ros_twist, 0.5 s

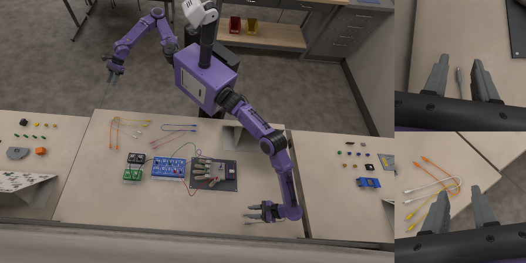R 433 -409 1057, 70 15 -70, 21 -98 -1, 34. L 331 685 900, 48 -49 -73, -81 -56 -16, 35. Base. Camera 644 507 1960, -36 -30 -88, -72 69 6

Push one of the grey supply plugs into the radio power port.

right_twist: {linear: {x: 0.000, y: 0.000, z: 0.000}, angular: {x: 0.00, y: 0.00, z: 0.00}}
right_gripper: {position: 0.034}
left_twist: {linear: {x: -0.006, y: 0.015, z: -0.054}, angular: {x: -0.22, y: 0.12, z: 0.36}}
left_gripper: {position: 0.035}
cmd_vel: {linear: {x: 0.000, y: 0.000}, angular: {z: 0.000}}
